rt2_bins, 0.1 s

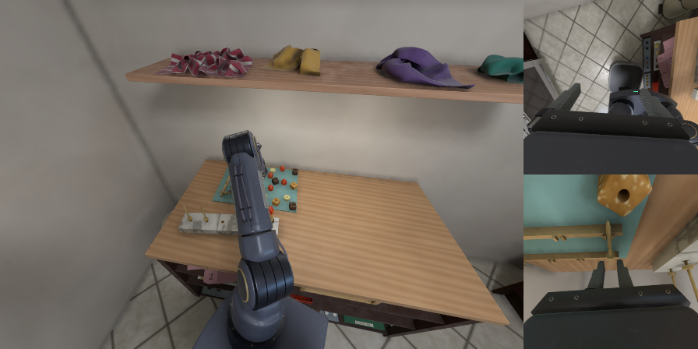R 430 -574 871, 66 19 -73, -31 95 -4, 22. L 371 245 1285, 0 0 -100, 0 -100 0, 110. Base. Head -64 43. Camera 9 -76 1576, 32 -65 -69, -90 -44 0

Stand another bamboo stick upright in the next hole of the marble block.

0 128 128 127 129 126 127 204 128 128 128 128 128 128 0 128 128 128 128 128
